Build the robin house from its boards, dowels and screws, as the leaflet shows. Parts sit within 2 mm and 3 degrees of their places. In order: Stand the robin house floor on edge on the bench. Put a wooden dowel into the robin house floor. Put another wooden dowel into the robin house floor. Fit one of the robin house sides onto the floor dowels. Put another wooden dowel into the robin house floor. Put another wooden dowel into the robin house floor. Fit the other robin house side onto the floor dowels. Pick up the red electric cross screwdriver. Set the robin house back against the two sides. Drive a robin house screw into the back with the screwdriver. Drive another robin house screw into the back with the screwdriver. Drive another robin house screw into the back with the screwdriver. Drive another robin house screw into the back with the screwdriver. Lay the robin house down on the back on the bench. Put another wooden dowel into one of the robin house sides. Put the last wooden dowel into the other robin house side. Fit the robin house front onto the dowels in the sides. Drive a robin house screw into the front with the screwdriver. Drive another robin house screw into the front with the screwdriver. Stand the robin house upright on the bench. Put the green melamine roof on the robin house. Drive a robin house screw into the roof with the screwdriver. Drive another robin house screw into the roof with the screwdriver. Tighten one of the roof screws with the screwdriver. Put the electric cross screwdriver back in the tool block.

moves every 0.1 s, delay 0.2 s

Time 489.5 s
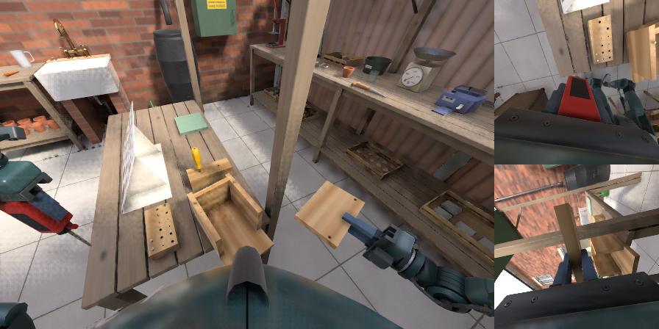C544 R559607310430500571500600500018e633547244 L397580297500600500600500501042e365540230 E500544

B489536470
B490534473
B490532474
B491528478
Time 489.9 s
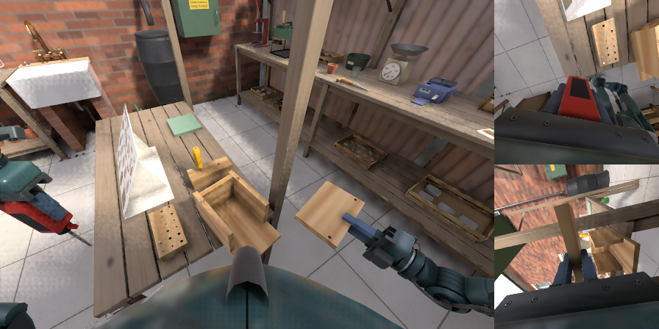C544 R559607311430500571500600500018e633547244 L397580297500600500600500501042e364540230 E500544

B492524480
B494520483
B495515487
B497510492
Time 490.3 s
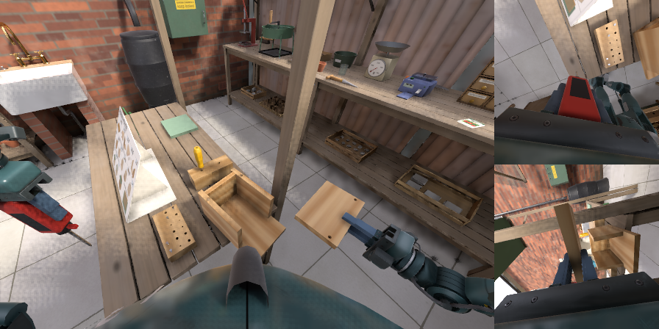C544 R559607311430500571500600500018e633547244 L397580297501600500600499501042e364540231 E500544

B498505496
hold
hold
hold
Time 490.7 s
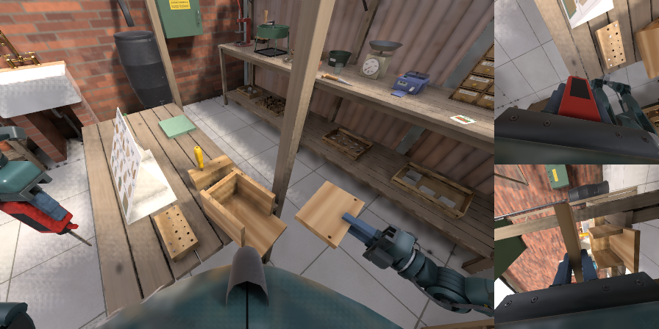C544 R559607310430500571500600500018e632547242 L397580297501600500600499501042e363540231 E500544

hold
hold
R493500502 L505499503500501500500
R484501505 L512498508499503499500
R470503510500499500500 L521498515498506498500
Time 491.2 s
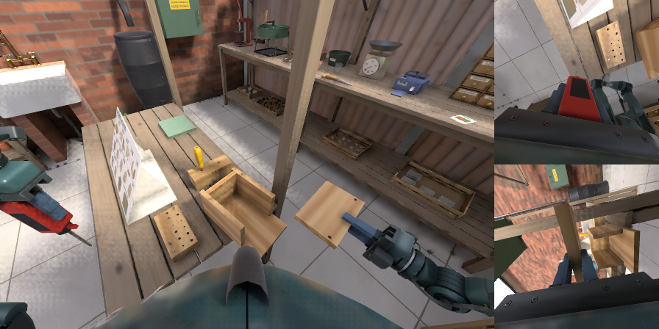C544 R559607311430500571500600500018e632547242 L397580297500600500600500501042e363540231 E500544

R458505514500498500500 L529497521498507497500
R448505517 L536497527497508497500
R444505518500498500500 L540497529496508498500
R442506518500498500500e478531540 L542497530496507498500
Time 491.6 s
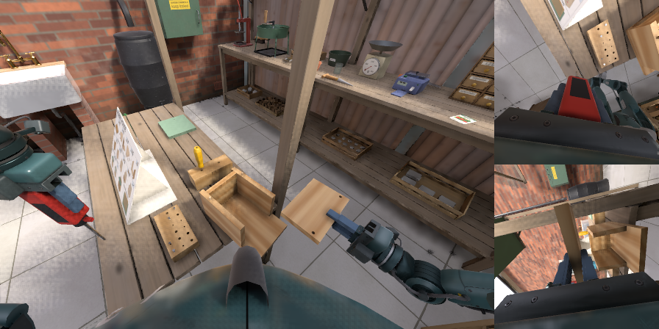C544 R547608314429500570500600500018e630552250 L406579303503600498600497494042e363537241 E500544

R444506518 L541496530497505498500
R446505517500499500500 L542496531497503499500e524485551
R453504515500498500500 L542496531497502500500e529485550
R465503512 L542496532498500501500e532488547
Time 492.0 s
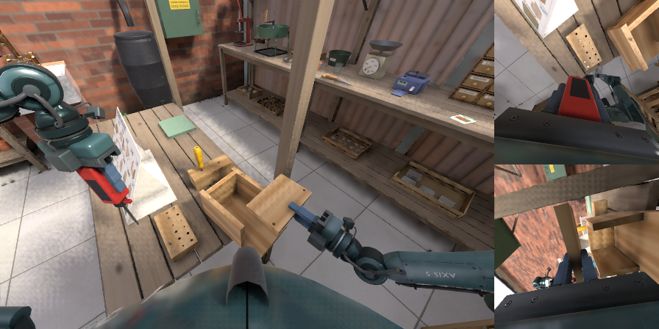C544 R523610322427500569500600500018e621565266 L423578315505599491598493484042e369531264 E500544

R479502508 L541497531499499501500e534491542
R489500503 L541496532500498501500e536493539
L541496532501496501500e538493535
L541497532502495501500e540494532
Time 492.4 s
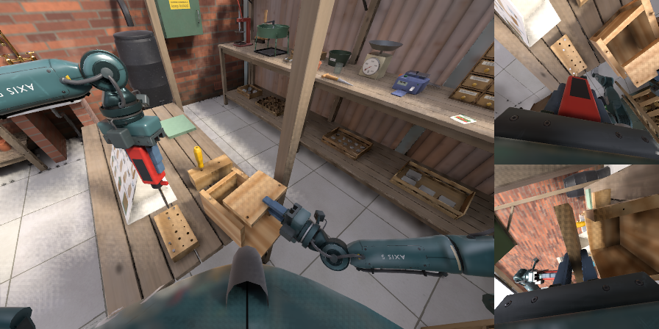C544 R508612327426500567500600500018e611573275 L441577329504599487598494483042e382526285 E500544

L541497533503495502500e542494529
L541497533504494502500
L541496533506493502500
L537497531506494502500
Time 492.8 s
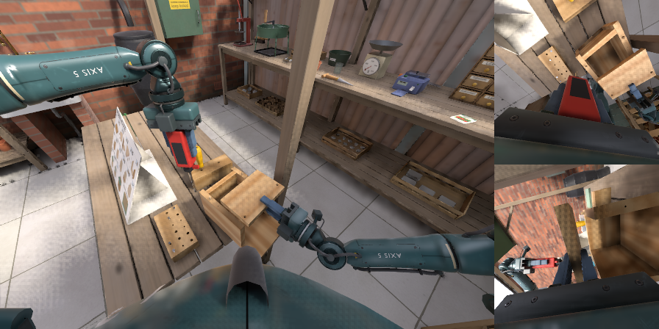C544 R507612327426500567500600500018e611574275 L458576342503599489599496489042e399523299 E500544

L531496527506495502500
L522497520505496501500
L514498513504497500500
L506498506
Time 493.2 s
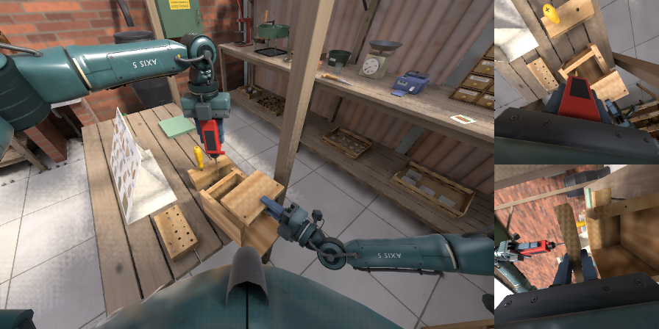C544 R507612327426500567500600500018e611574275 L474575355500600496600500498042e417522307 E500544

hold
hold
hold
L500499500
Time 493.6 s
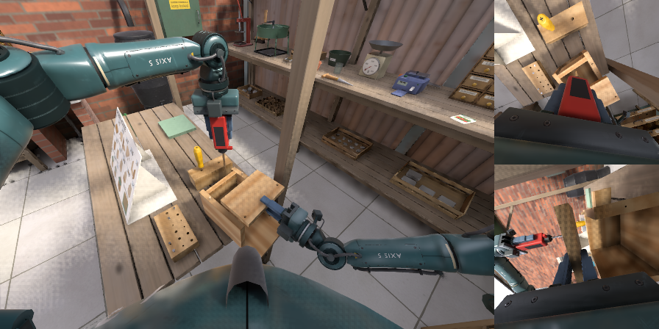C544 R507612327426500567500600500018e611574275 L478575358500600500600500500042e421522308 E500544

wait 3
R497500503
R493500507
R486500513
R480500518
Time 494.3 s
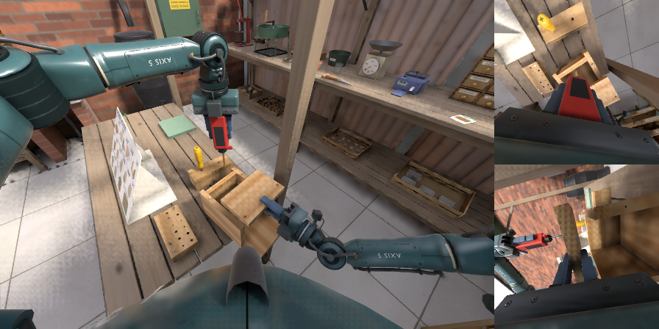C544 R507612327426500567500600500018e611574276 L478575358500600500600500500042e421522308 E500544

R475500522500501500500
R474501523
R476501522
R479502519
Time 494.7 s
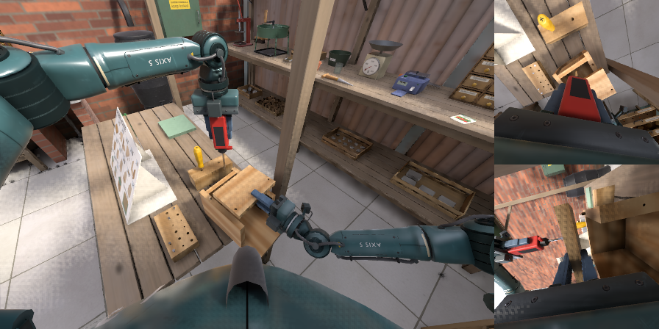C544 R499613334426501567500600500018e604577281 L478575358500600500600500500042e421522308 E500544

R483502515500501500500
R487502511
R492501507e490500507
R495500504
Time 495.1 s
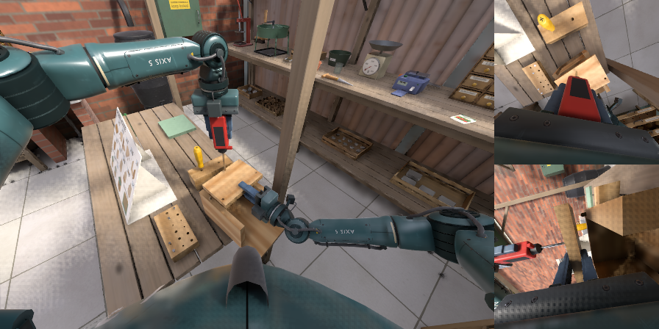C544 R489614343427501568501600500018e595580287 L478575358500600500600500500042e421522308 E500544

R498500502
hold
hold
hold
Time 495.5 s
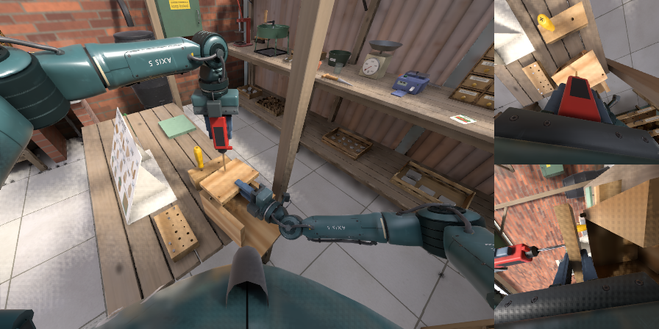C544 R487614345427501568501600499018e592580289 L478575358500600500600500500042e421522308 E500544

hold
R499500499
R498502498
R497504496501500501500
R496506496
R497505496
R498503498
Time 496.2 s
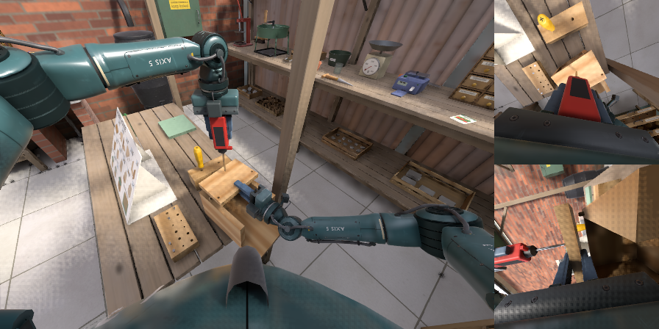C544 R486615344427500568501600500018e591581288 L478575358500600500600500500042e421522308 E500544

hold
hold
R500499499
hold
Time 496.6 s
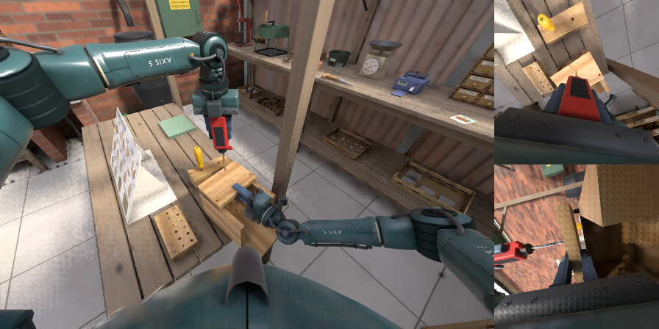C544 R485617343427500568500600500018e590583288 L478575358500600500600500500042e421522308 E500544

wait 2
R500500500
R501503500500499500500
R500505499
R500507499
R500508500
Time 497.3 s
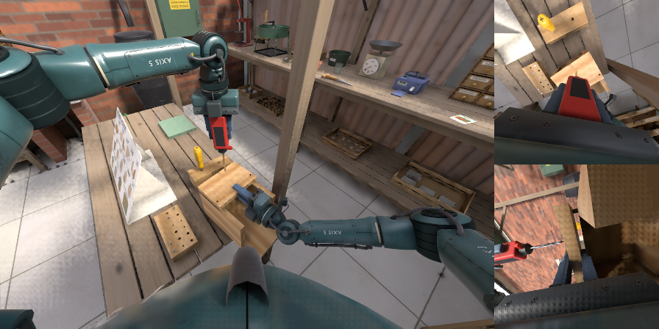C544 R485618343426500568500600500018e590583288 L478575358500600500600500500042e421522308 E500544

R500508500
hold
hold
R500506500
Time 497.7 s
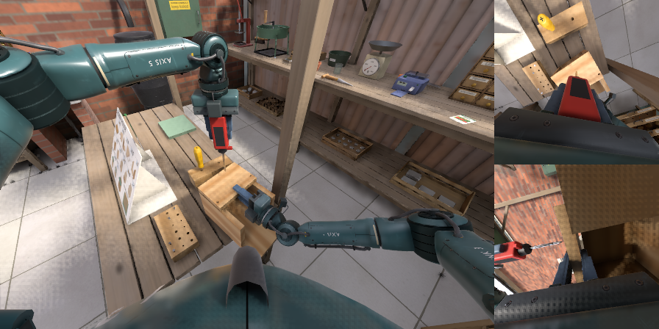C544 R485619343426498568499600501018e589584288 L478575358500600500600500500042e421522308 E500544

R500505500
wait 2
R500502500500500500500 L495497498
R500501500500500500523 L489495495501502499500
R500500500 L479492491503504497500
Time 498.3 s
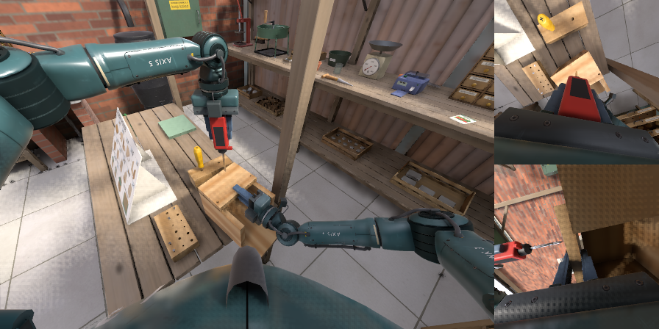C544 R485619343426499568499600501018e589584288 L478575358500600500600500500042e421522308 E500544

R501500500 L470492487503504496500
R503499496 L463497483503504495500
R507500492 L459505481502503496500
R513501487 L457513480501502498500e455507473
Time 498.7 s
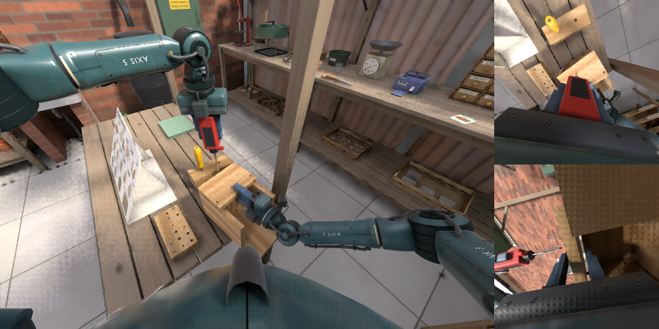C544 R485619343426499568499600501037e590584288 L470573355504600503600496496042e410522304 E500544

R518501484 L455518479501501499500e459509472
R516500485 L457520480501500501500e464510472
R511497488500497499460 L459521481500498502500e469511473
R503482487500485490500 L462525483499497503500e476511477
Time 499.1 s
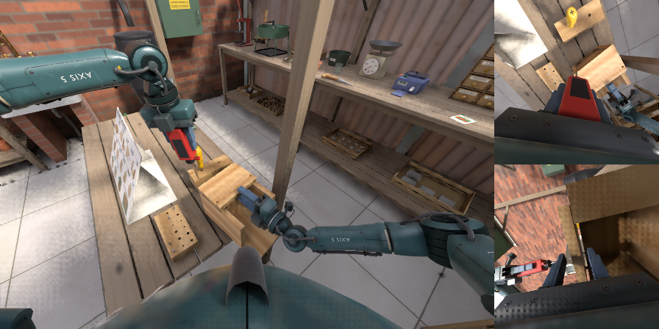C544 R491619338426499568499600501041e595583285 L452578347508599506599493492042e391525293 E500544

R499467485500473480500 L465529484497497503500e481511480
R496463485502471475500 L469531485496496504500e486510484
R494469488503474475500 L474529487496496504500
R492474493504476475500 L482522491496497503500
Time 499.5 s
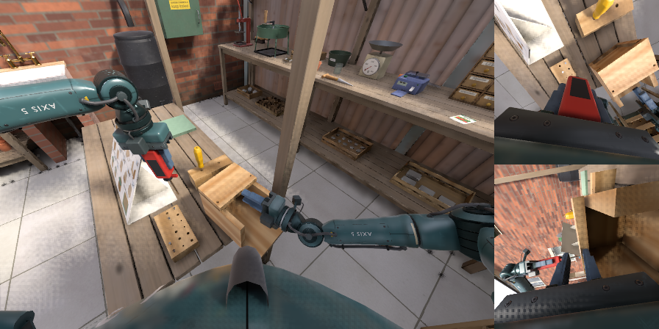C544 R493612332415510552513599502020e604571286 L436589339504600505600496496042e380530283 E500544

R492480498505479474500e490454521 L489513495
R490489505505482473500e480457525 L495505498499499501500
R489499511505485472500
R487506515503487470500
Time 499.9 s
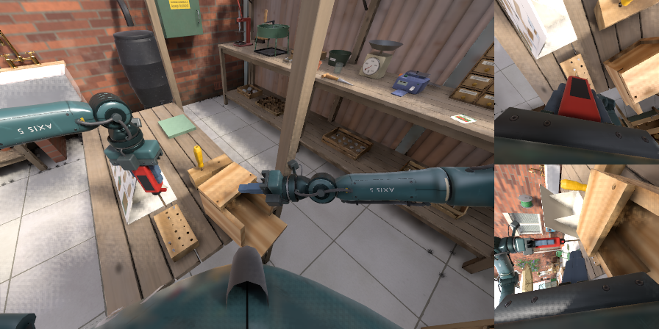C544 R491601329411540523545588518000e605550293 L427598336500600500600500500042e377532279 E500544

R486509520502489469500
R486511522500492468500 L500499500
R487511522499495467500
R489510521497499467500
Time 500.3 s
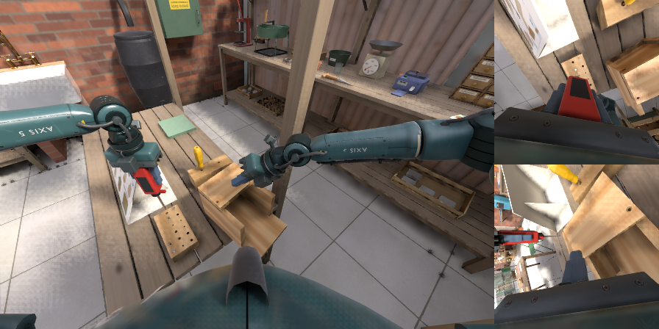C544 R486603335433573510572561534000e589537305 L427599335499600500600501501042e377533279 E500544

R491510520496503469500
R492510518494507473500
R493509515494509477500
R495511510495508484500
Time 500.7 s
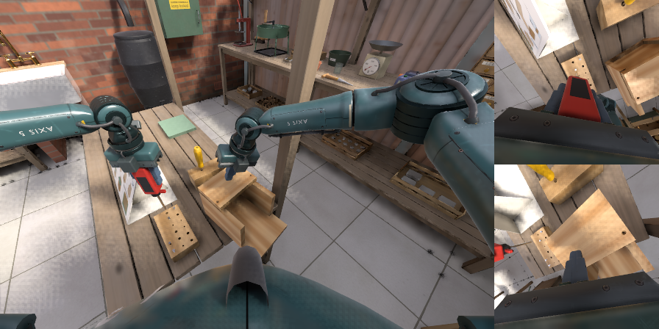C544 R481608345473596506591523535000e561530312 L427599335499600500600501501042e377533280 E500544

R497512506497505491500
R499511503499503496500
R500508501500501498500
hold
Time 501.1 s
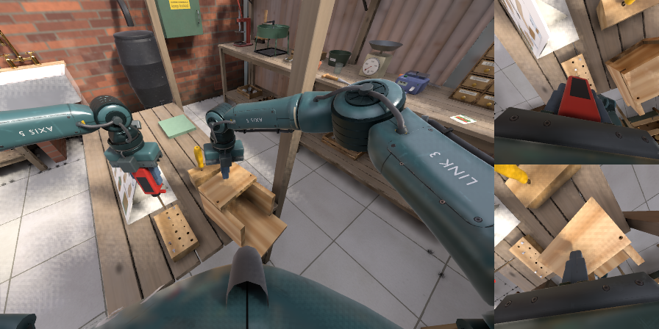C544 R479612350498600500597502524000e540534311 L427599335500600500600500501042e377533280 E500544

R500501500500500500500
hold
hold
hold
R500501500
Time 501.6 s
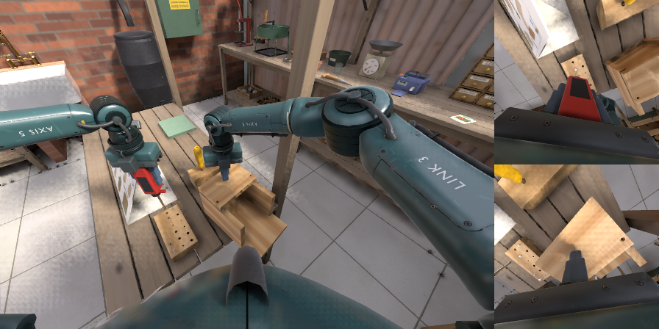C544 R478614350500600500597500523000e538536311 L427599335500600500600500501042e377533279 E500544

R501505500
R501510500
R500512500500501500500
R500512500
R500512500
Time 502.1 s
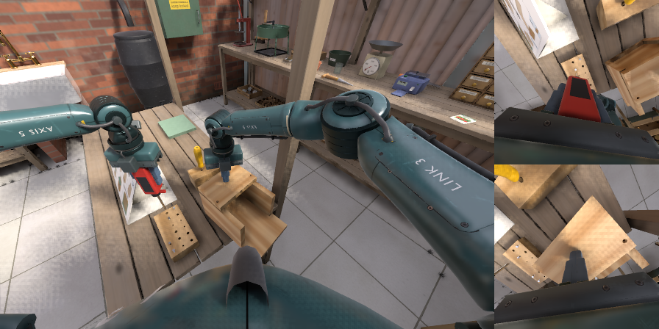C544 R479617350500600500597500523000e538537311 L427599335500600500600500501042e377533279 E500544

hold
R500509500
R500508500 L500500501
R500507500
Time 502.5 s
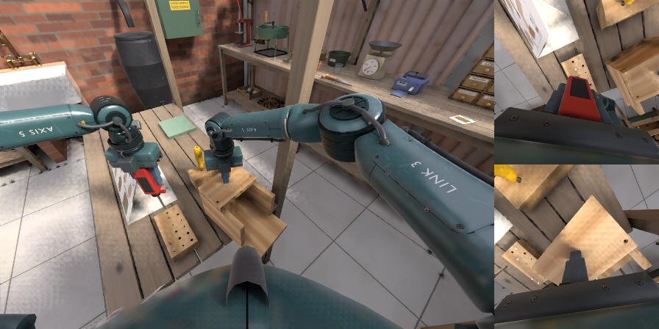C544 R479618351500600500598500522000e538538311 L427599336499600500600501501042e377533280 E500544

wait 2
R500510500
R500514500
R500517500
R500519500
R500521500
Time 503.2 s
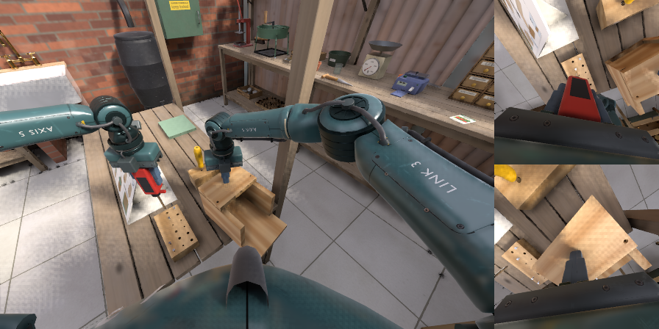C544 R479618351500600500598500522000e537539311 L427599336499600500600501501042e377533280 E500544

R500522500
R500522500
hold
hold
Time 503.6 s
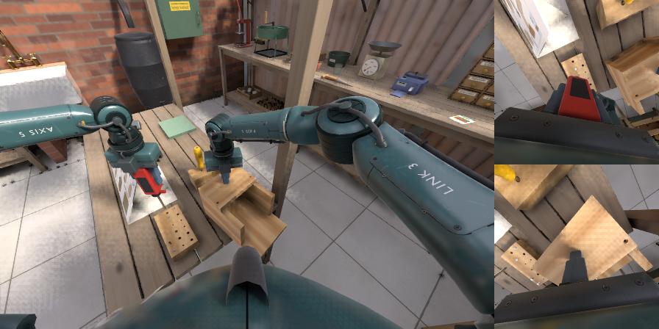C544 R478619351500600501598500522000e537539312 L427599336499600500600501501042e377533281 E500544

R500523500
R500524500
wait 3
R500513500500500500500 L500502504
R500502500 L500504504
R500497500 L499507504499500499500
R500491500 L500508502
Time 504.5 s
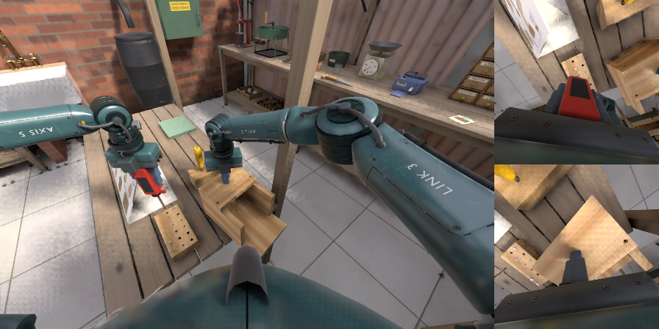C544 R478619351500600501598500522000e537539312 L427599336499600500600501501042e377533281 E500544

R500486499 L500509501
R501485498500502502540 L500511501
R508489488499510509540 L500510500
R516492475497518517540 L501506500
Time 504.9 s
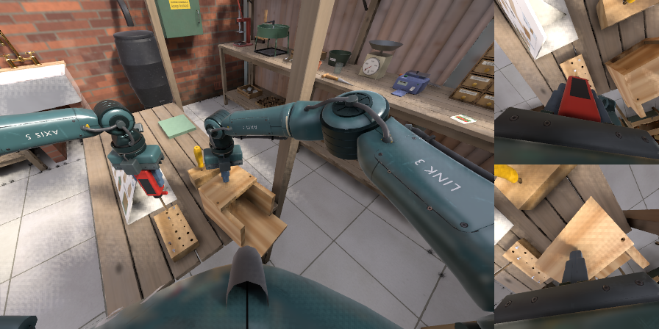C544 R479615350500600500598500522000e538537311 L427602336500600500600500501042e377534280 E500544

R520494469495523522540 L501502500
R518497470493524523534e566494495
R516500472491525522500e559500491
R515501474490525520500
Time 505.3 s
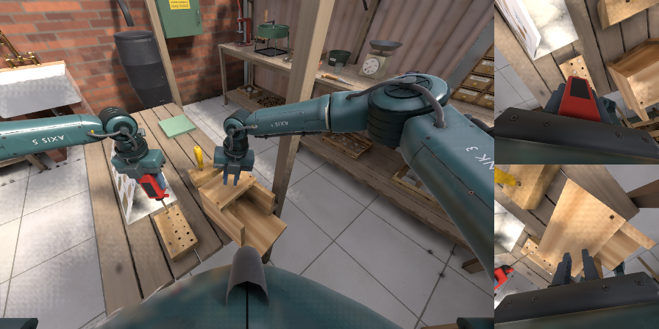C544 R484612342480598499598520500026e559532312 L427606336500600500600500501042e378535281 E500544

R515501477488524519500
R515501480488524519500
R515502482487524517500
R516504483486525516500
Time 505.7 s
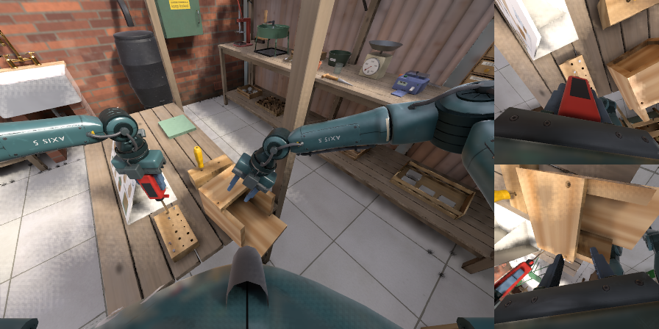C544 R490612331451587498581545463051e582533308 L427606336500600500600500501042e378535281 E500544

R517505486485525516500
R518507488485525515500
R519508489485524514500e524507482
R519508490484524514500e521504483
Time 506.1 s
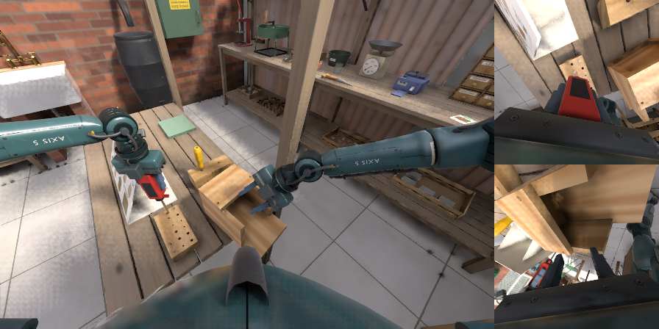C544 R497613324432573504549550428051e598538300 L427606336500600500600500501042e378535281 E500544

R520509491484524513500e519503484
R521509490484524513500e519506483
R522510489483524514500e519513479
R524511490483524513500e523518473
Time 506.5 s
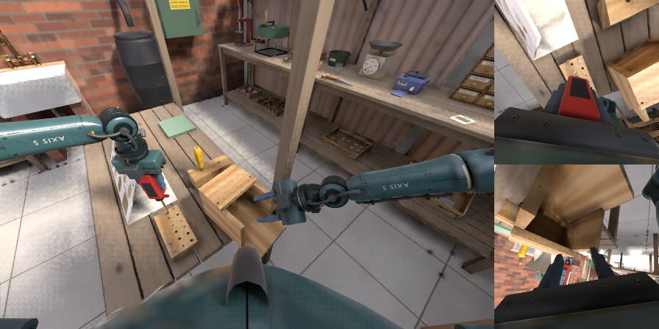C544 R505616320422560515510536407051e607540292 L427606336500600500600500501042e378535281 E500544

R526512489482524514500e524525466
R526512489482524514500e524525462
R526512489482523515500e520521463
R526512488483522515500
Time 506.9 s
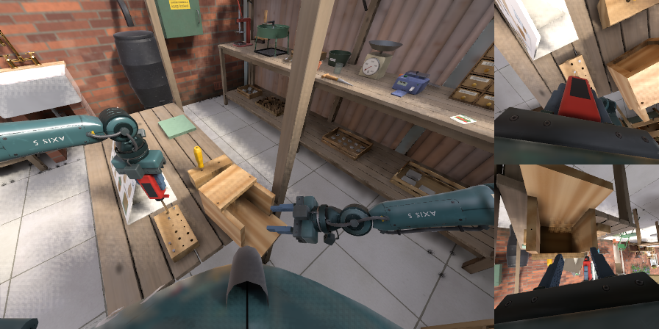C544 R514620315419550530471510405051e616547281 L427606336500600500600500501042e378535281 E500544

R528513487483522515500
R529514487482522516500e511509471
R531515486482522517500e509508472
R533515486483522518500e507504477
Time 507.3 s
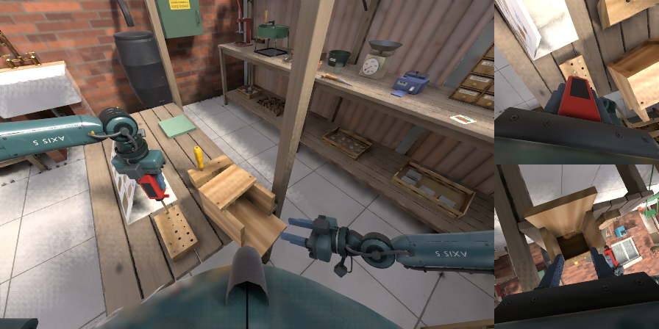C544 R526625311421542545443477421051e624554267 L427606336500600500600500501042e378535281 E500544

R533515485483521519500e505503481
R533516485484519519500e504504482
R534517485485519521500
R536518487486519522500
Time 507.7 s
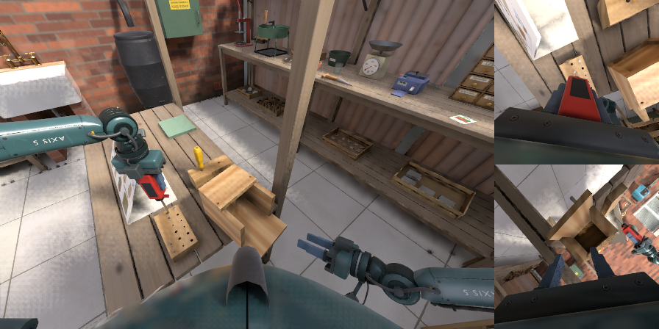C544 R539631305427536559433444451051e627556257 L427606336500600500600500501042e378535281 E500544

R536519491488519524500
R535520497491519525500e494521499
R535522502494519527500
R535523506497518527500
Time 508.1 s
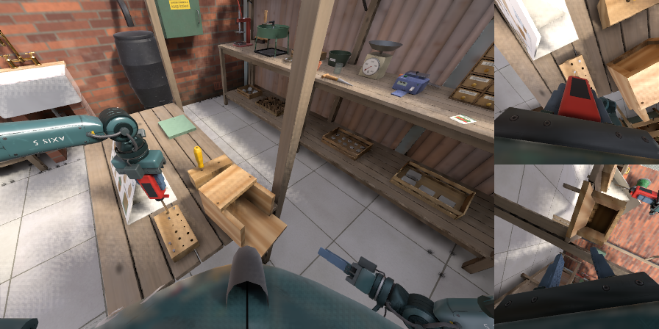C544 R554639300435527571446417483051e627559253 L427606336500600500600500501042e378535281 E500544

R533522508499517526500
R530521508499515523500
R524517506500511519500
R517511505501508513500
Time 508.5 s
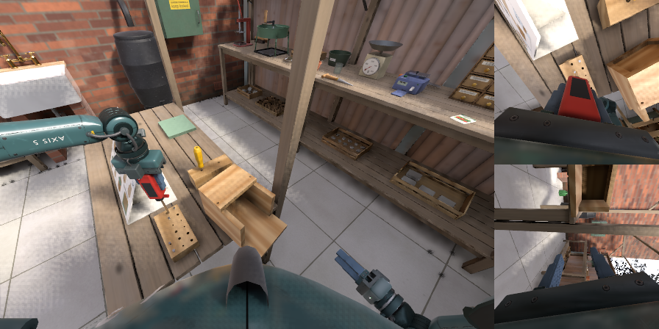C544 R568648302448510585479402498051e622572254 L427606336500600500600500501042e378535281 E500544

R509505503500504507500
R504502501500502502500
hold
hold
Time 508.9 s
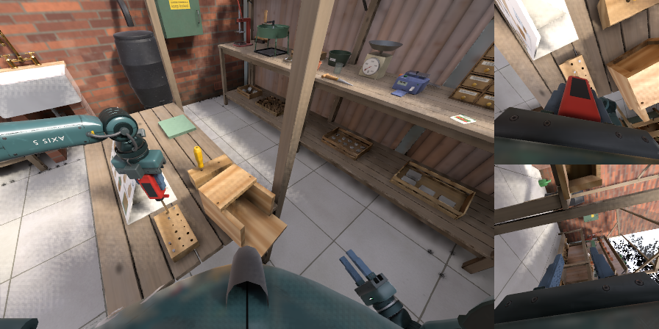C544 R576653304457500590500400500051e617580254 L427606336500600500600500501042e378535281 E500544

hold
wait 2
L501499499
hold
hold
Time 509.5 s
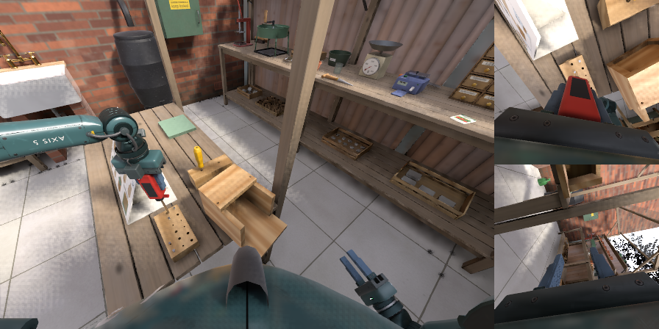C544 R576654304458500591500400500051e617581254 L427606336500600500600500501042e378535281 E500544

hold
L500500499
L499501497
L498503496
L498505495
L499504496
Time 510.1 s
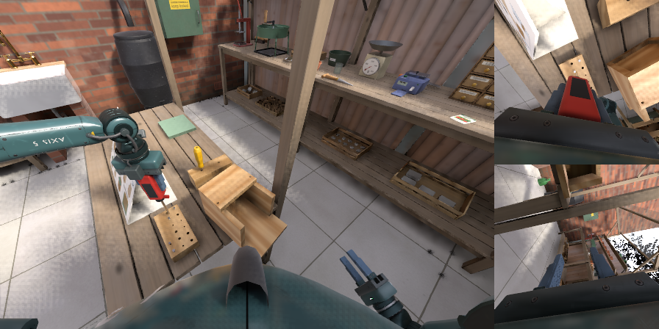C544 R576654304458500591500400500051e617581254 L427606336500600500600500501042e377535280 E500544

L500502498
hold
hold
L500499500
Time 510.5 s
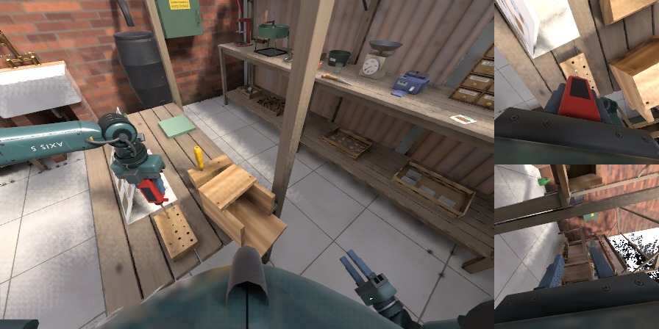C544 R576654304458500591500400500051e617581254 L426608334500600500600500501042e377536279 E500544

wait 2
L500501500
L500504500
L500506500
L500506500
L499505500
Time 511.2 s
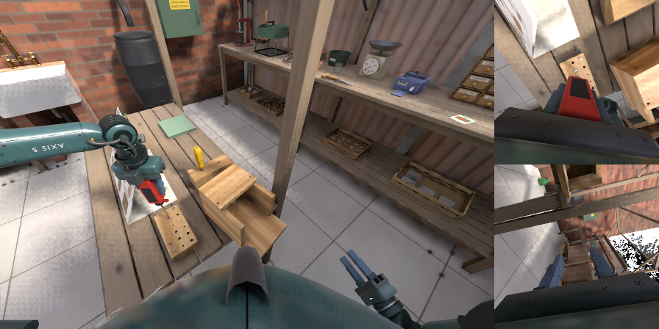C544 R576654304458500591500400500051e617581254 L426610334500600500600500501042e377537280 E500544

hold
L499502499
L500501499
hold
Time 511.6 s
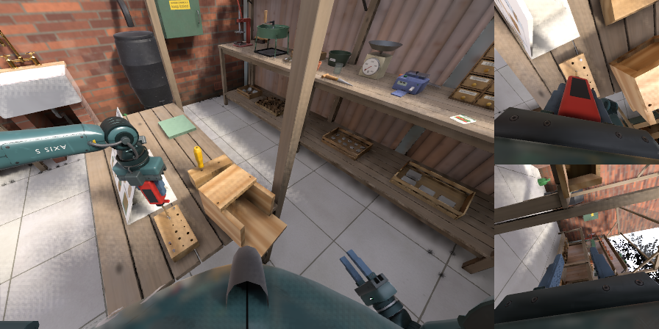C544 R576654304458500591500400500051e617581254 L426610335500600500600500501042e377537280 E500544

hold
hold
L500502500
hold
